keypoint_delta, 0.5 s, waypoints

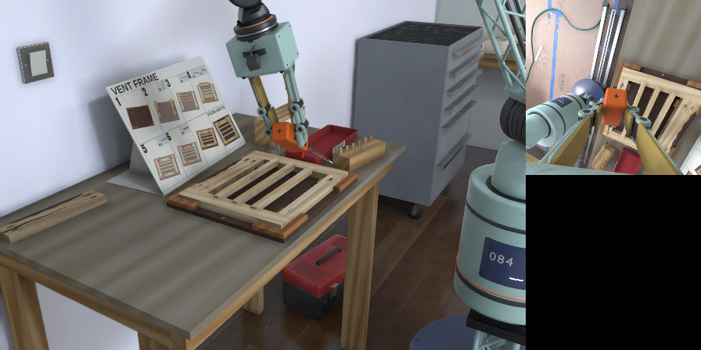R 54 418 1160, 28 96 7, -88 23 41, 41. Camera 627, 0 40 91, 100 1 0

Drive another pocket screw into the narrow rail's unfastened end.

R442606372512482566531471568
